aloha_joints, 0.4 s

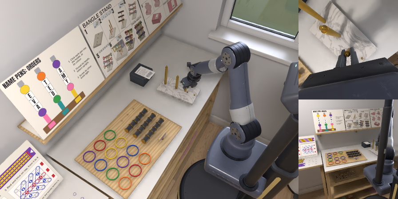R joints 30 37 99 2 26 -5, 475 -234 878, 28 -15 -95, -45 -89 0, 15. Torso joints 488. Base. Camera 90 815 2078, 34 -54 -77, -85 -53 0
[0.521, 0.640, 1.732, 0.032, 0.448, -0.079, 0.13, 0.488, 0.000, 0.000, 0.000]

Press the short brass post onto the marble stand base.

[0.553, 0.644, 1.747, 0.058, 0.429, -0.133, 0.00, 0.488, 0.000, 0.000, 0.000]
